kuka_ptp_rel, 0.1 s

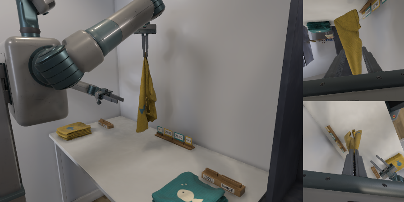R joints 123 4 -99 62 -58 99 9, 635 36 593, 0 0 -100, -76 64 0, 3. L joints 65 72 -90 100 -5 41 -110, 582 268 292, 30 -93 -21, 95 30 -1, 50. Torso joints 841. Base. Camera -114 -859 582, 64 73 -22, 75 -66 -2

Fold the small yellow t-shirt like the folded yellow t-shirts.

R: PTP_REL {A1 0.18, A2 -0.40, A3 -0.50, A4 -0.41, A5 0.43, A6 -0.22, A7 3.65}
R: GRIP(0.6)
